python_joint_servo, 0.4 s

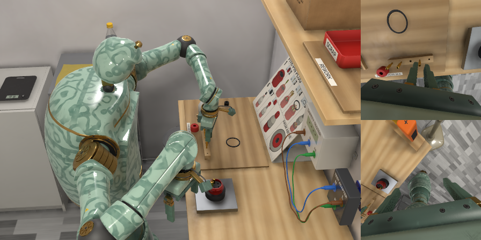R joints 136 77 -96 128 -117 138 -148, 334 -334 312, 0 0 -100, -50 -87 0, 110. L joints 101 48 -105 121 114 -94 89, 408 192 99, -1 0 -100, -23 -97 0, 16. Torso joints 304. Base. Camera 386 -1090 1216, -6 78 -63, 100 6 -2
right.servo_j([2.365, 1.341, -1.684, 2.229, -2.037, 2.402, -2.577])
right.gripper.move(0.110)
left.servo_j([1.771, 0.835, -1.824, 2.119, 1.991, -1.640, 1.545])
left.gripper.move(0.016)
torso.move(0.304)
base.move(0.000, 0.000, 0.000)

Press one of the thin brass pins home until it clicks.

right.servo_j([2.362, 1.341, -1.684, 2.230, -2.036, 2.399, -2.575])
left.servo_j([1.823, 0.605, -1.819, 2.031, 2.063, -1.626, 1.916])
left.gripper.move(0.014)
